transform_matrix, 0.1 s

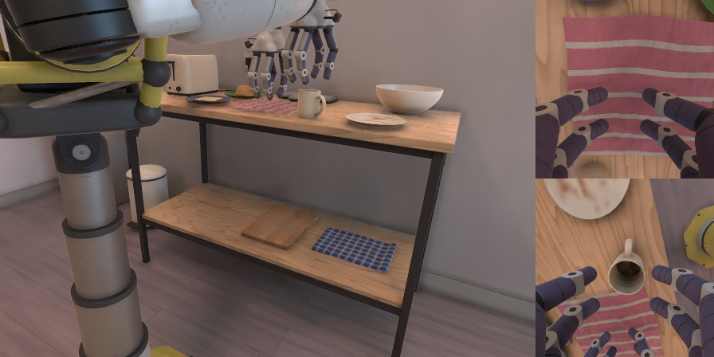R 740 214 1051, 8 4 -100, -96 -26 -9, 88, tips 29 -57 234, 29 56 235, -29 56 235, -29 -57 235. L 700 438 964, 0 0 -100, 86 52 0, 55, tips 29 40 235, 29 -40 235, -29 -40 235, -29 40 235. Camera 6 -818 1140, 45 82 -36, 88 -48 3
right matrix: 0.259 -0.963 0.078 0.740 -0.966 -0.256 0.041 0.214 -0.019 -0.085 -0.996 1.051; gripper: 0.088; thumb: 0.029 -0.057 0.234; index: 0.029 0.056 0.235; middle: -0.029 0.056 0.235; ring: -0.029 -0.057 0.235
left matrix: -0.518 0.855 -0.003 0.700 0.855 0.518 0.001 0.438 0.003 -0.002 -1.000 0.964; gripper: 0.055; thumb: 0.029 0.040 0.235; index: 0.029 -0.040 0.235; middle: -0.029 -0.040 0.235; ring: -0.029 0.040 0.235

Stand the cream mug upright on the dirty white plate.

right matrix: 0.258 -0.963 0.076 0.741 -0.966 -0.255 0.045 0.214 -0.024 -0.085 -0.996 1.045; index: 0.029 0.057 0.235; middle: -0.029 0.057 0.235
left matrix: -0.518 0.855 -0.002 0.700 0.855 0.518 0.001 0.438 0.002 -0.002 -1.000 0.964; gripper: 0.056
